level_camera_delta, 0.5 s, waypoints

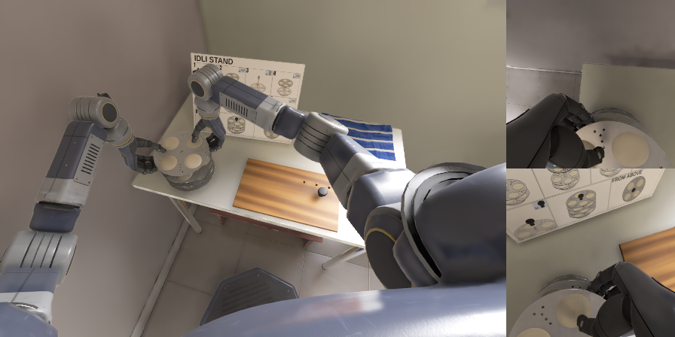R -175 560 459, -65 73 -21, 68 68 29, 26, tips 15 26 125, 21 67 125, 5 67 125, -13 68 122, -27 70 109. L -303 561 402, 59 73 34, 66 -68 31, 26, tips 15 -26 125, 20 -67 125, 4 -67 125, -13 -68 122, -28 -70 109. Base. Camera 710, 0 85 53, 100 0 0

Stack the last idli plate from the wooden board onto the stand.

R502509501500500500499t500500500i500499500r501500499l500500500 L502509500500500500499t500500500i501500500m500501500r500501499l500500500 B500500500
